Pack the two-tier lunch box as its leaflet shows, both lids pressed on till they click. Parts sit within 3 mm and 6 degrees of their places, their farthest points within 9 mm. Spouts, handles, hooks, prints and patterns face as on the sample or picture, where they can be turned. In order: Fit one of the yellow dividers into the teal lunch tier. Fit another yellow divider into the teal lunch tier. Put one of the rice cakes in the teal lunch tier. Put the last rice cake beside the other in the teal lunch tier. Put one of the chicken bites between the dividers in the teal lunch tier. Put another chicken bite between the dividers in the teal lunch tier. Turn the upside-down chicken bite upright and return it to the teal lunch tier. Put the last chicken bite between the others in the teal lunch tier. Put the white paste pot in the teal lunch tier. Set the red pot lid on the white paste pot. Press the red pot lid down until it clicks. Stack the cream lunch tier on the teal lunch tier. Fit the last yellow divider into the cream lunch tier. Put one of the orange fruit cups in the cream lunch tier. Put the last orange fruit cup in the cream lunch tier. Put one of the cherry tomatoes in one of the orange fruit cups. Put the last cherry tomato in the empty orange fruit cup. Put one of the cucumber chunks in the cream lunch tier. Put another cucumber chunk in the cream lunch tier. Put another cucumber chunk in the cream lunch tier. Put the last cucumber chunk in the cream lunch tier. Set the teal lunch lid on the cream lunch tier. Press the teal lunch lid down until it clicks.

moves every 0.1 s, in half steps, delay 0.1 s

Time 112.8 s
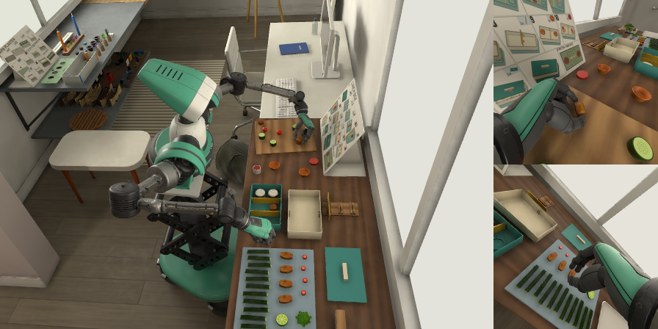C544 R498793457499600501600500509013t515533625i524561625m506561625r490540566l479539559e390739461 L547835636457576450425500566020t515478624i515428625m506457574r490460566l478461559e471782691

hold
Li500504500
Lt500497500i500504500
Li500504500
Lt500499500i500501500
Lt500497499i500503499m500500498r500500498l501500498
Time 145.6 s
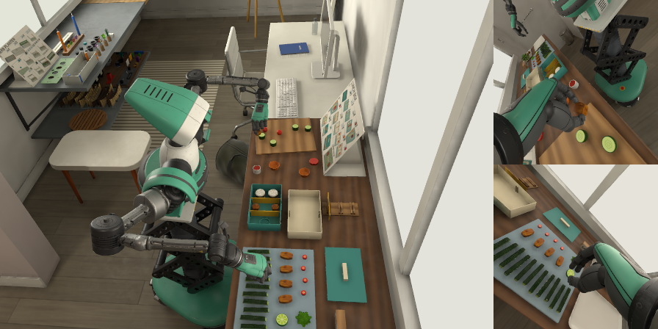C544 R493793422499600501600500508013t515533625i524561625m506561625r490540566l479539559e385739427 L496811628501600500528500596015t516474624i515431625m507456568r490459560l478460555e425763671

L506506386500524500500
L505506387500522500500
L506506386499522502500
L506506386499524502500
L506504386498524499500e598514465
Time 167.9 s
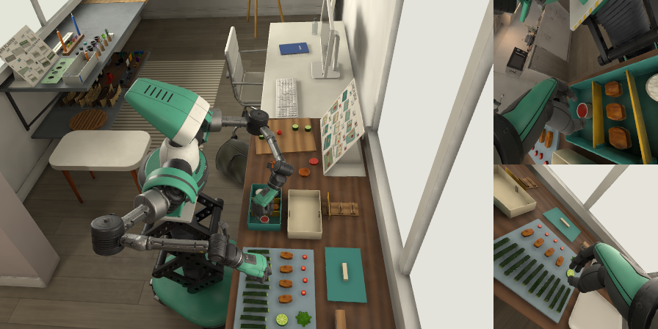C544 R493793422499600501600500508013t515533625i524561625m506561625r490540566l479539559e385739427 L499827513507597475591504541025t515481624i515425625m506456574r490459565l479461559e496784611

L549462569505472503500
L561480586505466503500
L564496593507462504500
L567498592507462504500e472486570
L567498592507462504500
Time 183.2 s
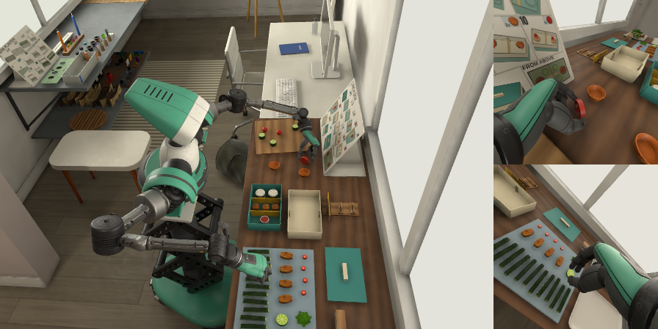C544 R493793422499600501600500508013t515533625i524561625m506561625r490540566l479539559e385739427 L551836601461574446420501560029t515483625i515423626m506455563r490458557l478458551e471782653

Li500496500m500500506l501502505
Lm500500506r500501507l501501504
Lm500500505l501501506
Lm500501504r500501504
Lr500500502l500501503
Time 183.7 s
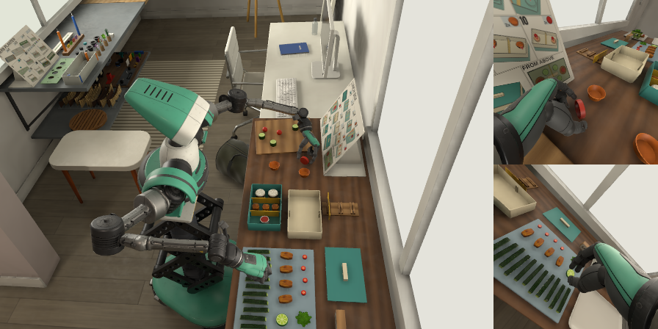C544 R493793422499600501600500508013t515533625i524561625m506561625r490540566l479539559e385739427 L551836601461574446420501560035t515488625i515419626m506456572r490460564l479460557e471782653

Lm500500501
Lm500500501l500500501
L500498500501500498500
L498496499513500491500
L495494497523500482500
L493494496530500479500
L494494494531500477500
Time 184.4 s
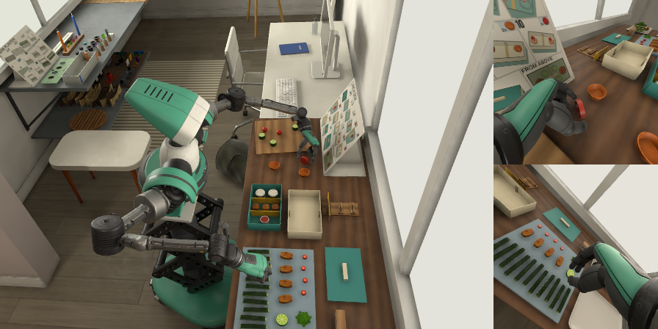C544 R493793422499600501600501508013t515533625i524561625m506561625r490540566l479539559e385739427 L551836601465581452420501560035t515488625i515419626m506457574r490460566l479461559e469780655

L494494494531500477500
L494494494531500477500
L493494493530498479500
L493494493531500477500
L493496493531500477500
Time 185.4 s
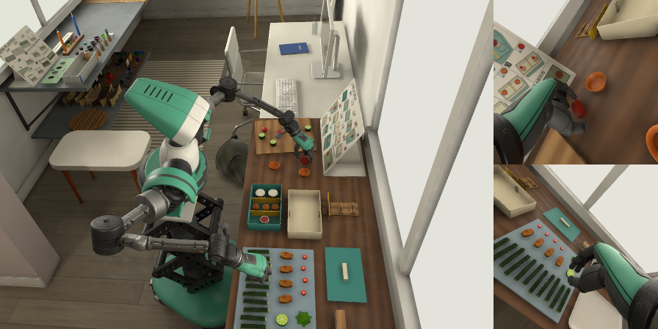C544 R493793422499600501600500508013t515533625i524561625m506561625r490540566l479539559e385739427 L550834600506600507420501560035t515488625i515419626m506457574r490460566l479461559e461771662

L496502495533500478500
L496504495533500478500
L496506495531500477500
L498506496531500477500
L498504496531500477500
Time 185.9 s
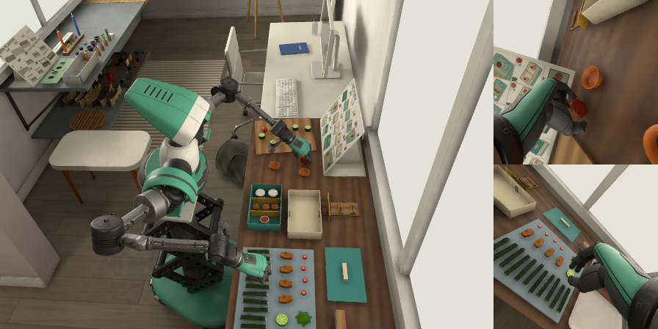C544 R493793422499600501600500508013t515533625i524561625m506561625r490540566l479539559e385739427 L549835600524592532420500560035t515488625i515419626m506457574r490460566l479461559e462772661

L498504496531500477500
L497506498531500477500
L496506495531500477500
L498506496531500477500
L498506496527500479500e522510483
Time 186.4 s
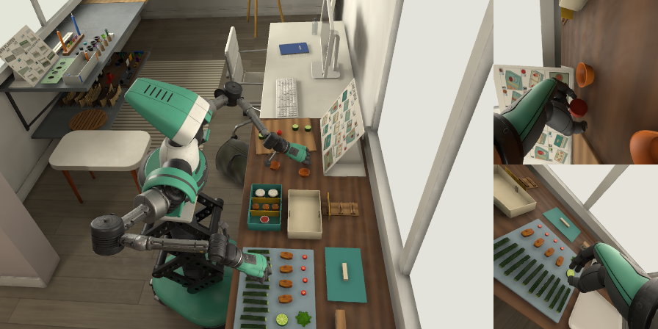C544 R493793422499600501600500508013t515533625i524561625m506561625r490540566l479539559e385739427 L549835600541573555420500560035t515488625i515419626m506457574r490460566l479461559e467776658

L498504499517500487500
hold
hold
hold
L500498496
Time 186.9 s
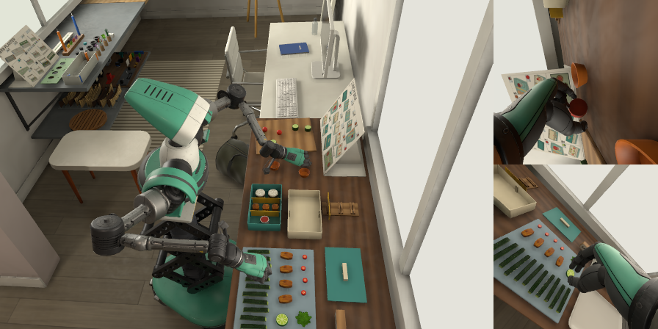C544 R493793422499600501600500508013t515533625i524561625m506561625r490540566l479539559e385739427 L549836599547561563420500560035t515488625i515419626m506457574r490460566l479461559e470777656

L500498493t500497500i500503500
L500498493t500495500i500505500
L499498497i500505500
Lt500496500i500505500
Lt500496500i500505500
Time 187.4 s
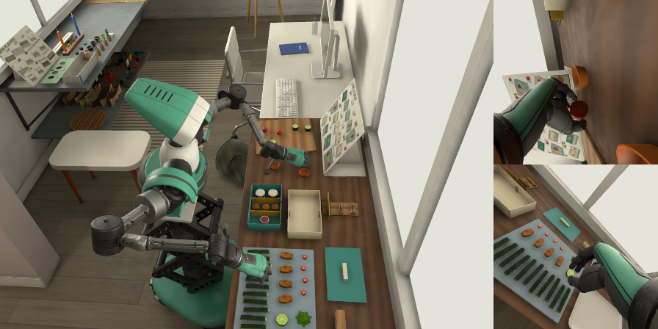C544 R493793422499600501600500508013t515533625i524561625m506561625r490540566l479539559e385739427 L549835598547561563420500560029t515484625i515424626m506457574r490460566l479461559e471777655

Lt500496500i500506500
Lt500495500i500506500
Lt500496499i500504499
Lt501492498i501507498m500500498r500500498l500500498
Lt501488497i501512497m500500497r500500497l501500497
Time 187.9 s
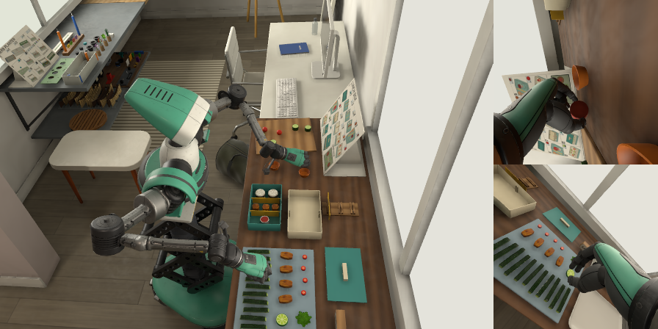C544 R493793422499600501600500508013t515533625i524561625m506561625r490540566l479539559e385739427 L549835598547561563420500560024t515481624i515428625m506457574r490460565l479461559e471777655

Lt501488498m500500497
Lm500500497r500500497l501499497
Li502512498m500500497r500500497
Lm500500497l500500498
Lm500500497r500500497l500500498
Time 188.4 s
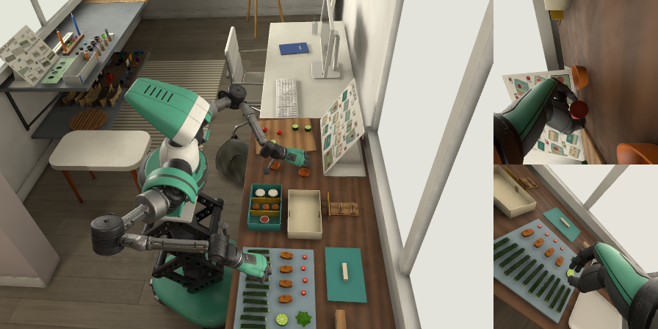C544 R493793422499600501600500508013t515533625i524561625m506561625r490540566l479539559e385739427 L549835598547561563420500560023t515480624i515428625m506457569r491460561l479460555e471777655

L500498500496500502500
L501490503486500510500m500500497r500499497l500499498
L502480504477500518500
L502482504470502521500m500500497l500499498
L504490505467500522500m500499498r499499499
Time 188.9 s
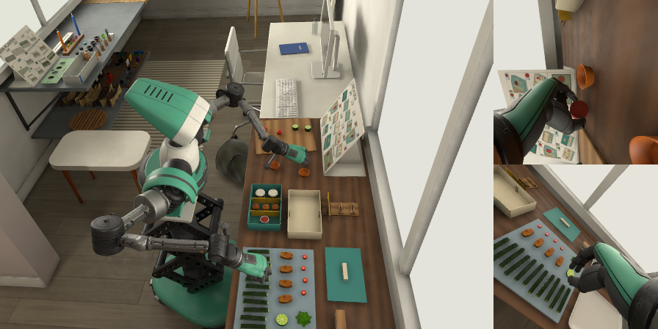C544 R493793422499600501600500508013t515533625i524561625m506561625r490540566l479539559e385739427 L549833598542572556420500560023t515480624i515428625m506457565r491459557l479459552e468775657

L506496506468500525500
L504498505468500525500
L504500505468500525500m500499499r500499499l500499500
L505500508466500524500
L505500508466500524500
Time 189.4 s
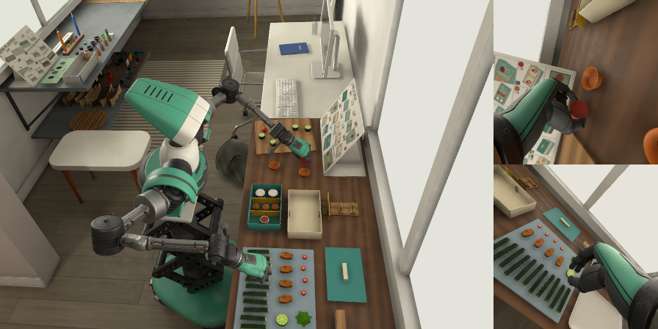C544 R493793422499600501600500508013t515533625i524561625m506561625r490540566l479539559e385739427 L550834599524592532420500560024t515480624i515428625m506455563r490458556l478458551e463772660

L505500508468500525500
L506500506468500525500
L506500506466500524500
L503502507466500524500
L503502507468500525500
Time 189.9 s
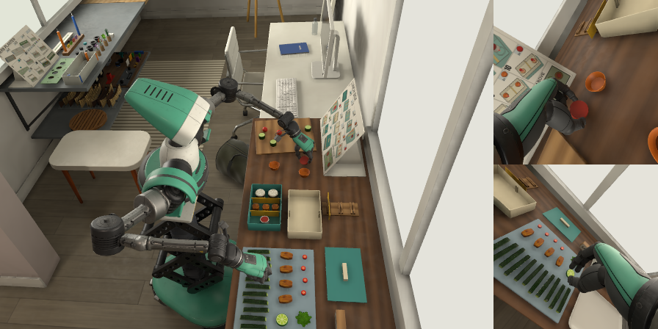C544 R493793422499600501600500508013t515533625i524561625m506561625r490540566l479539559e385739427 L550834600503600503420500560024t515480624i515428625m506455562r490458556l478458551e462771661

L504504505468500525500
L506504506466500524500
L506502506466498524500
L504502505468500525500e517510487
L504504505468500525500
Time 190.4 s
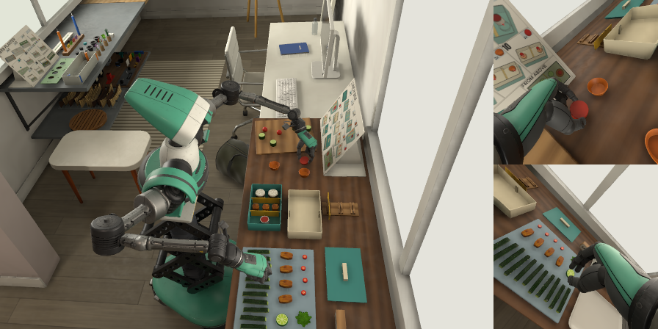C544 R493793422499600501600500508013t515533625i524561625m506561625r490540566l479539559e385739427 L551835601479594472420500559024t515480624i515428625m506455562r490458556l478458551e465775659

L506504506467500522500
L503508507469500523500
L504504505473500521500
L503502502483500513500
hold
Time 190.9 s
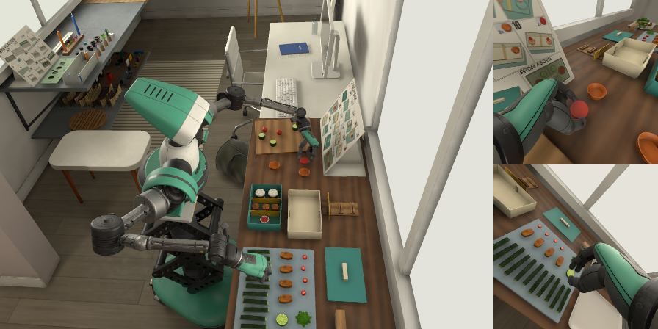C544 R493793422499600501600500508013t515533625i524561625m506561625r490540566l479539559e385739427 L551836601464580451420500559024t515480624i515428625m506455562r490458556l478458551e469779655

hold
hold
L500506500
L500514500
L500516500
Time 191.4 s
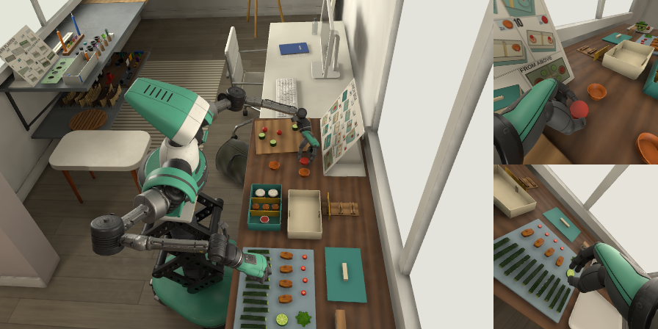C544 R493793422499600501600500508013t515533625i524561625m506561625r490540566l479539559e385739427 L551837601464579450420500559024t515480624i515428625m506455562r490458556l478458551e470780654

L500512500t501491499i501509499
Lt500497500i500503500
Lt500501500i500499500
L498500499
Lt499502500i500499500
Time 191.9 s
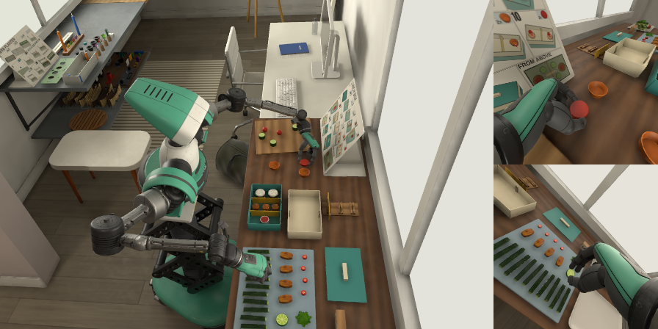C544 R493793422499600501600500508013t515533625i524561625m506561625r490540566l479539559e385739427 L551839601464579450420500559026t515481624i515426626m506455562r490458556l478458551e471781654

Lt499503500i500498500
Lt499506500i500495500m500501502r500501501l500501501
Li500495500m500501506r500503503l500500503
Lt500505500r500502506l500501504
Lt500504500m500500506l501502506
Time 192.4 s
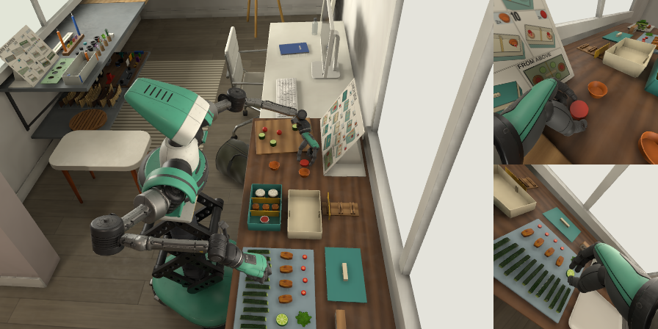C544 R493793422499600501600500508013t515533625i524561625m506561625r490540566l479539559e385739427 L551839601464579450420500559033t515486624i515421626m506456566r490460558l478458553e470781654

Lt500505500i500498500m500500506r500500503
Lt499505500i500497500r500500502l500500502
Lt499504500m500500503r500500502l500500502
Lt499503500r500500502
Lr500500502
Lt499501500r500500502l501501501
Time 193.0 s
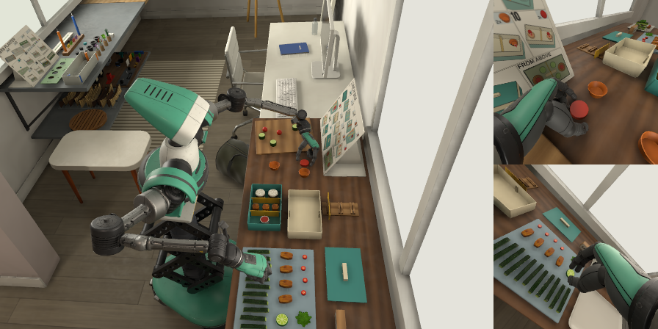C544 R493793422499600501600500508013t515533625i524561625m506561625r490540566l479539559e385739427 L551839601464579450420500559040t515492624i515418626m506456574r490460566l479461560e470781654

Lt499500500
Lt499499500
hold
L500498500501500498500t499498500
L498492499513500491500
L498484496523502482500t499497500
L496482495529506476500t500498500
L494486494531508477500
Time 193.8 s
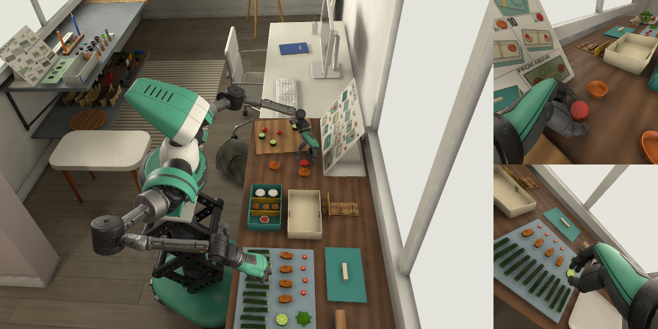C544 R493793422499600501600501508013t515533625i524561625m506561625r490540566l479539559e385739427 L551838601469585457420500560039t514490624i515418626m506456574r490460566l479461560e468779656

L494488494531508477500
L496488495529510476500e488476511
L495490497529510473500e488476511
L495490497529510473500
L493492496528510475500
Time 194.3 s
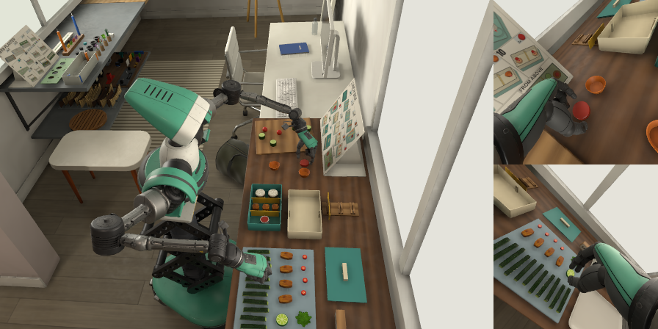C544 R493793422499600501600501508013t515533625i524561625m506561625r490540566l479539559e385739427 L551835601489599487426501567038t515489624i515418626m506456574r490460566l479461560e464772660

L493492496524508480500
L497494498516506486500
L498498499
L500500500
hold
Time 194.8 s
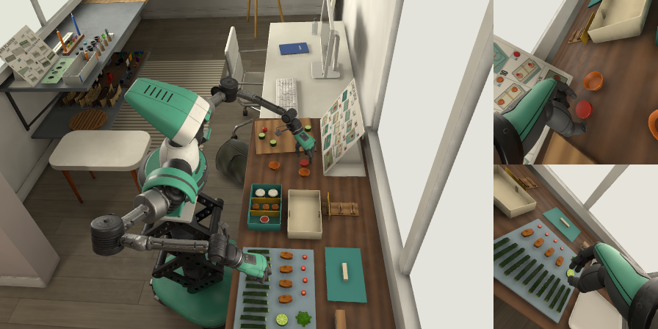C544 R493793422499600501600500508013t515533625i524561625m506561625r490540566l479539559e385739427 L550833601502600502429500571038t515489624i515418626m506456574r490460566l479461560e462771661

L500502500
L499508497
L500516496
L500522496500502500500
L499522497
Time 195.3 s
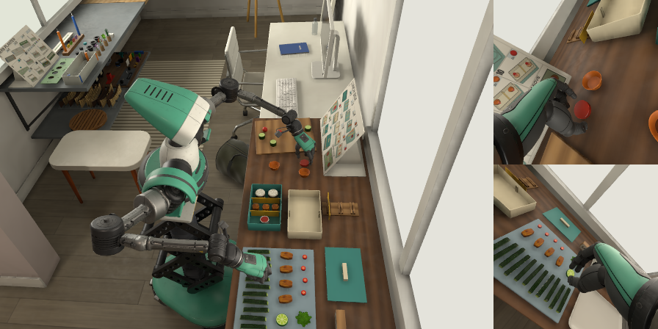C544 R493793422499600501600500508013t515533625i524561625m506561625r490540566l479539559e385739427 L550836600502600502430500571038t515489624i515418626m506456574r490460566l479461560e463772661

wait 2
L500500500
L500500500t500496500i500504500
hold
Lt500496500i500505500
Lt500496500i500505500
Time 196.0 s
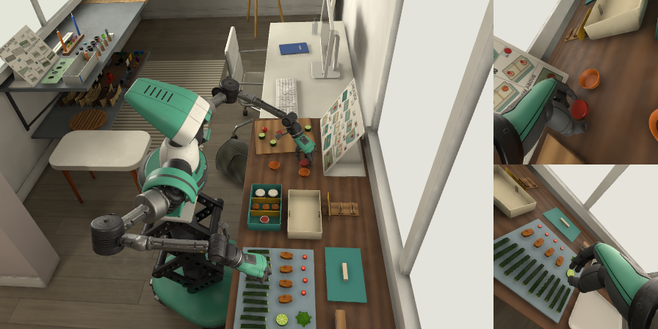C544 R493793422499600501600500508013t515533625i524561625m506561625r490540566l479539559e385739427 L550838600502600502430500571033t515487624i515421626m506456574r490460566l479461560e463772660

Lt500496500i500506500
Lt500496500i500506500
Lt500496500i500506500
Lt500499500i500503500
Lt501494499i501507498m500500499r500499499l500500499
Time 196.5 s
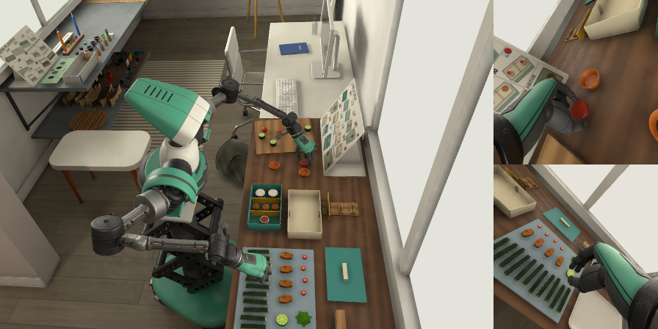C544 R493793422499600501600500508013t515533625i524561625m506561625r490540566l479539559e385739427 L550838600502600502430500571026t515483625i515427626m506456574r490460566l479461560e463772660

Lt501490498i501511497m500500497r500500497l500500497
Lt501489498l501500497
Lt501488498m500500497r500500497
Lm500500497r500500497l501500497
Lm500500497r500500497
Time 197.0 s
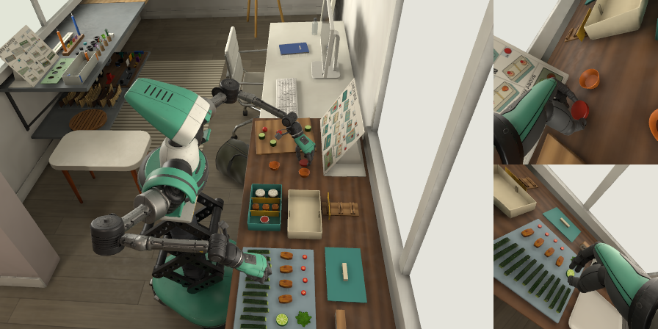C544 R493793422499600501600500508013t515533625i524561625m506561625r490540566l479539559e385739427 L550838600502600502430500571025t515482624i515429625m507456570r490460562l480461557e463772660

hold
L498484499i501510498m500500497r500500497l500500498
L498456496
L492432483500498500500
L479422463t500490498m500500497r499499498l500499498
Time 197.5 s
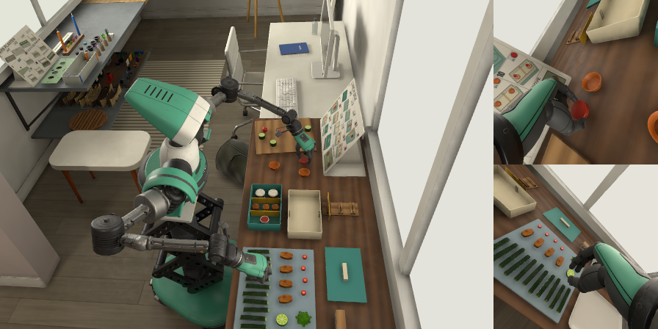C544 R493793422499600501600500508013t515533625i524561625m506561625r490540566l479539559e385739427 L550832599502600502430500571024t515482624i515429625m507456566r491460558l479461553e463771661

L465432440499496502500
L454458419499496502500
L447482408500496500500t501489499m500499499r500498499l500499499e519490488
L445494404500494500500
L445496404500494500500
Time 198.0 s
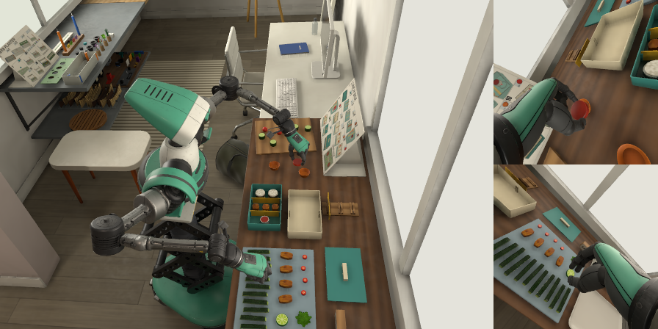C544 R493793422499600501600501508013t515533625i524561625m506561625r490540566l479539559e385739427 L539821581502600502427500569025t514482624i515429625m507455563r490459556l478459551e464768660

L445496404499494502500
L447496405499494502500
L447498405e551498457
L445498404500496500500e555496450
L445496404500494500500e558498442
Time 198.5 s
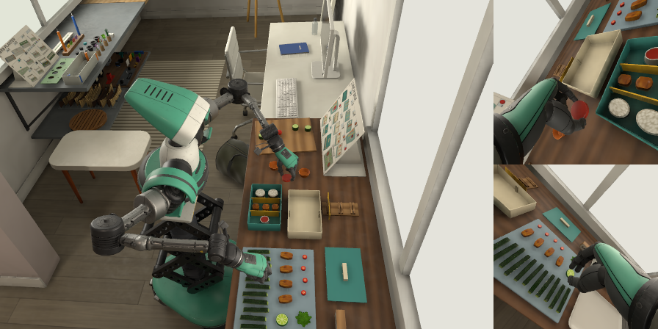C544 R493793422499600501600500508013t515533625i524561625m506561625r490540566l479539559e385739427 L524820553502600501424500565025t515482624i515429625m507455563r490458556l478459551e478768650

L445498404500494500500e560502431
L448496403500494500500e560500420
L447498405500494500500e557500410
L445496404500494500500
L446498406500494500500
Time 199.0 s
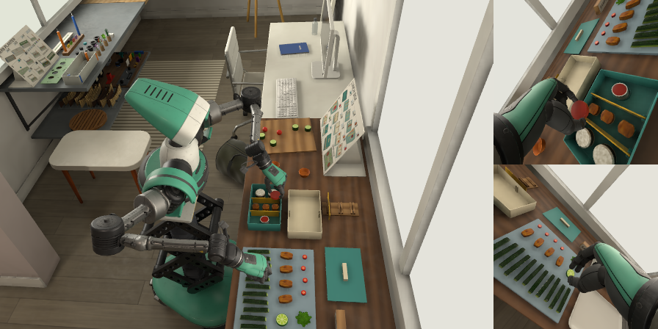C544 R493793422499600501600500508013t515533625i524561625m506561625r490540566l479539559e385739427 L511819530501600502421500561025t515482624i515429625m507455563r490458556l478459551e490768633

L447502408
L456514423498496499500
L473532452e512512444
L488534481
L496518495500500500500
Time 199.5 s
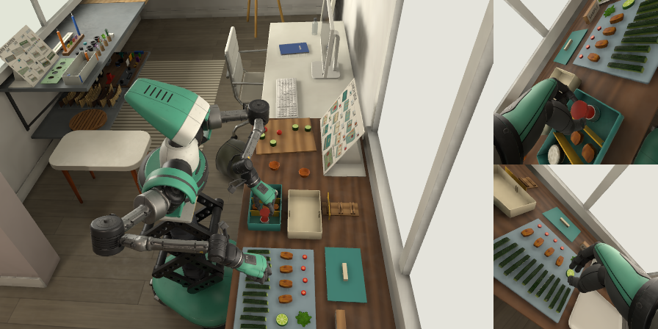C544 R493793422499600501600500508013t515533625i524561625m506561625r490540566l479539559e385739427 L501824511502600501419501558025t515482624i515429625m507455563r490458556l478459551e499770610

L499506502
hold
hold
L498516499499500502500
L498530499501500503500
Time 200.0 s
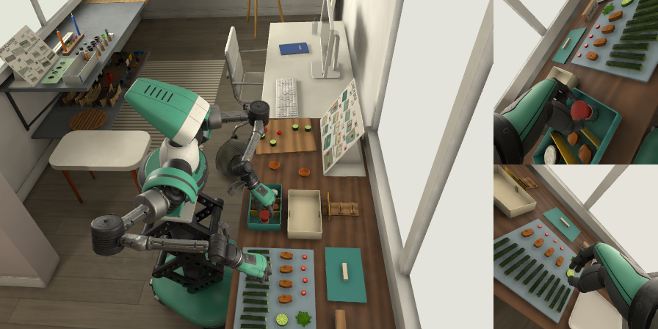C544 R493793422499600501600500508013t515533625i524561625m506561625r490540566l479539559e385739427 L501825511502600501419501558025t515482624i515429625m507455563r490458556l478459551e499771609

L500524500
L500508500
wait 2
L498502499499500502500
L498504499
L500506500501500503500
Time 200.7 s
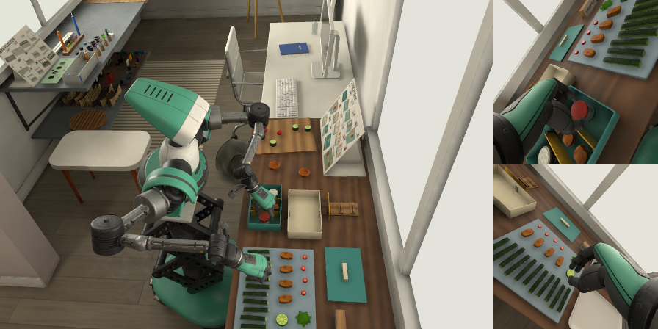C544 R493793422499600501600500508013t515533625i524561625m506561625r490540566l479539559e385739427 L500829511500600501419499558025t515482624i515429625m507455563r490458556l478459551e498774609

L500508500
L500510500
L500510500t500489498r500499500l500499500
hold
hold
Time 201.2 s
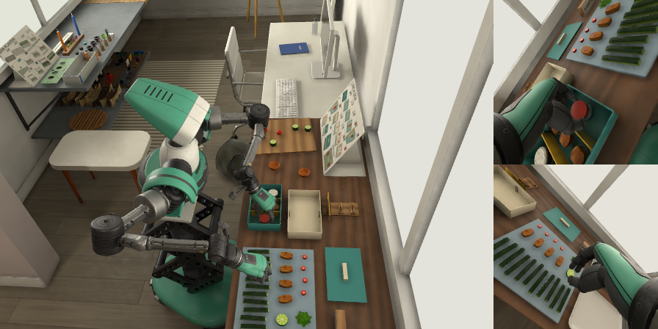C544 R493793422499600501600500508013t515533625i524561625m506561625r490540566l479539559e385739427 L500832511499600502419498558025t514482624i515429625m507455563r490458556l478458551e498775609

hold
Lt500495499i501505499
Lt501500500i500501500
Lt500501500i500499500
Lt500501500i500498500
Lt500502500i500498500
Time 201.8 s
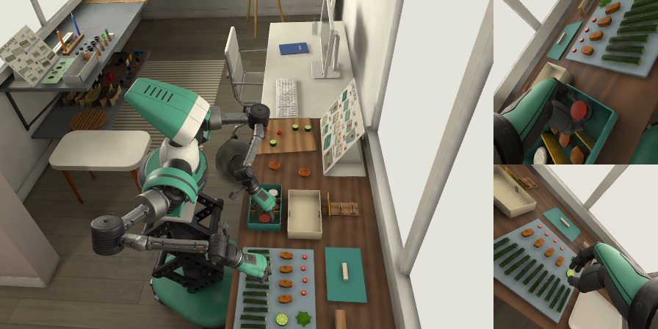C544 R493793422499600501600500508013t515533625i524561625m506561625r490540566l479539559e385739427 L500832511499600502419498558027t514483624i515428625m507455563r490457556l478458551e498775609

Lt500502500i500498500
Li500498500m500500501
Lt501500500i500497500m500501505r500500503l500500503
Lt501499500m500502507r500501504l501502505
Lm500502508r500502507l501503504
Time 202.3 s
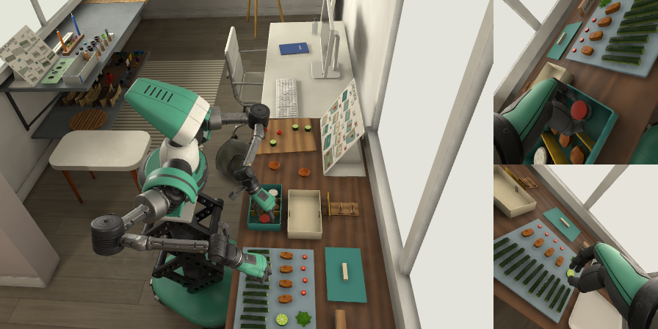C544 R493793422499600501600500508013t515533625i524561625m506561625r490540566l479539559e385739427 L500832511499600502419498558030t514485624i515424625m507455564r490457557l478458552e498775609

Lm500500506l501502504
Lr499500503l500501504
Lm500499502r500500502l500500503
L499490502498500499500r500500502
L498472503496500495500
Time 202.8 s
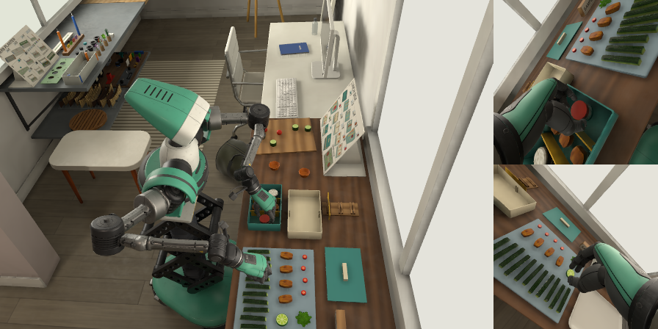C544 R493793422499600501600500508013t515533625i524561625m506561625r490540566l479539559e385739427 L500832511499600502419498558030t515484624i515423625m507456573r490459564l478461559e498775609

L497464505493500489500r500501501
L496470510489500484500
L496484510491500485500
L497494505494500491500
hold
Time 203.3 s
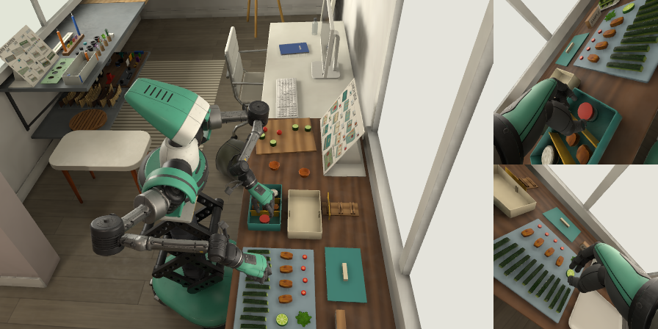C544 R493793422499600501600500508013t515533625i524561625m506561625r490540566l479539559e385739427 L500825512510599495419511558030t515484624i515423625m507456574r490460566l478461559e498773613

hold
Li500499500
Lt516492501i501489500m499500507r500500502
Lt541473494i503469496m498490532r500500516l501502505
Lt551451478i508447482m497447551r496474548l497493529
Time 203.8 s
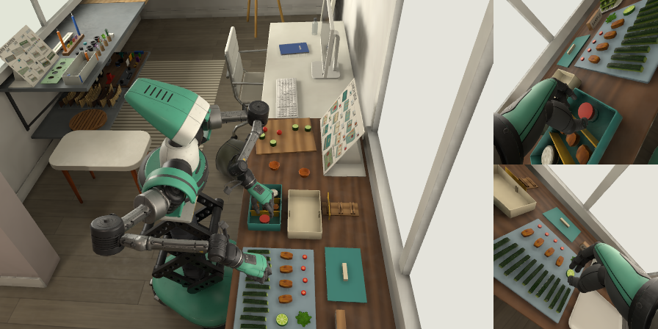C544 R493793422499600501600500508013t515533625i524561625m506561625r490540566l479539559e385739427 L500825512510599494419511558028t534476625i515410625m506456586r490461571l479462560e498773613

Lt536437461i508452477m498403528r493423546l487457544
Lt498435455i509467477m500404493r493403516l479422522
Lt485458469r497427487l484430499
Lt489484489i503497497m501489492l493467489
Lt497501502i497511511m500509507r500490491l498492494
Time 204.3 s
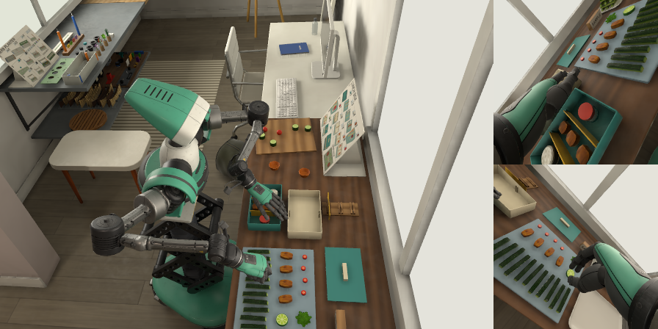C544 R493793422499600501600500508013t515533625i524561625m506561625r490540566l479539559e385739427 L500825512510599494419511558030t559398575i526358599m504350606r483364606l460387594e498773613

Lt498515510i491540526m499548520r500518511l499504503
Lt489528513i491571527m500588499r504571513l507538511
Lt477540507i496577513m502586466r507596480l517570492
Lt470542496i499550501m503553453r506572453l518565466
Lt477530493r503528454l505535461
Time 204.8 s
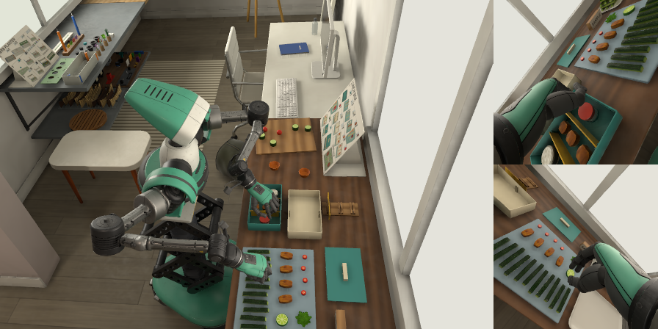C544 R493793422499600501600500508013t515533625i524561625m506561625r490540566l479539559e385739427 L500825512510599494419511558000t541431588i517437628m505449597r488448602l473442596e498773613

Lt487515495i500505499l504508477
Lt494505497i500504499m500501494r500500492l503500493
L500500500t498502499l502500495
L497510501t498502499i500503499e501496498
L496520502t499501498
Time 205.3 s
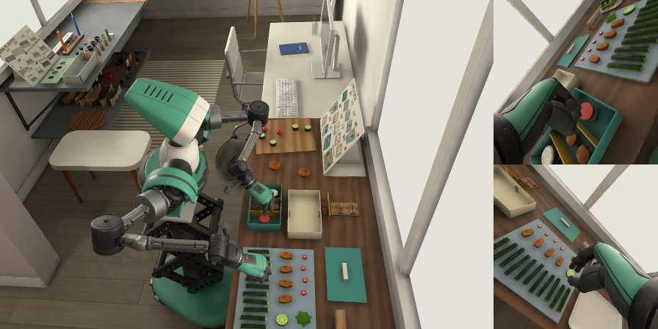C544 R493793422499600501600500508013t515533625i524561625m506561625r490540566l479539559e385739427 L500826512510599494419511558000t523456582i517452625m506457575r490460566l478461561e498773613

L496524502t498500498
L499524502
L500526500t499500500
L500528500i500501500
L499536502
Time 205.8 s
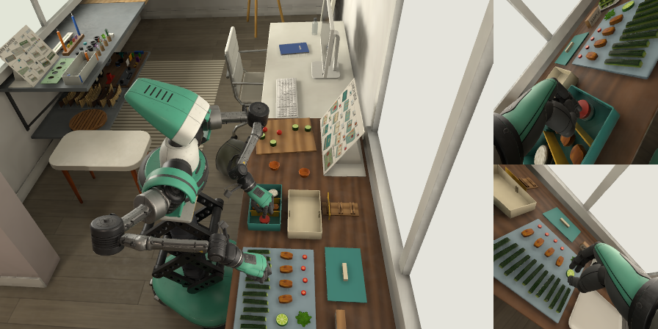C544 R493793422500600501600500508013t515533625i524561625m506561625r490540566l479539559e385739427 L500830512511599493419513558000t521456580i518454624m506457575r490460566l478462560e498775613

L499542502i500497501
L498544503i499497501
L496540502i499494502
L495518504i499493502
L495496504i499492503e502488497
